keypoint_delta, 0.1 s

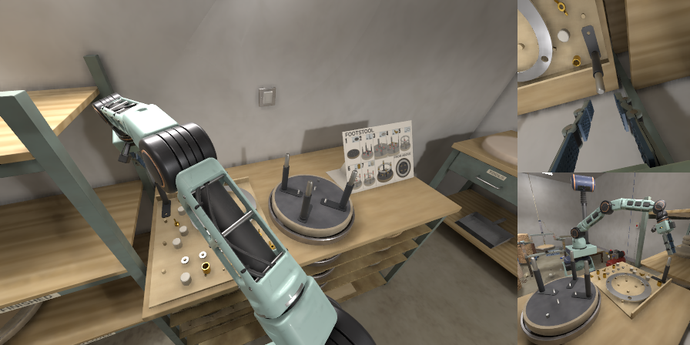R -420 439 632, -15 89 43, -95 -1 -32, 42. Base. Camera 680, 0 61 79, 100 0 0

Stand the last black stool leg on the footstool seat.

R500509501 B500500500
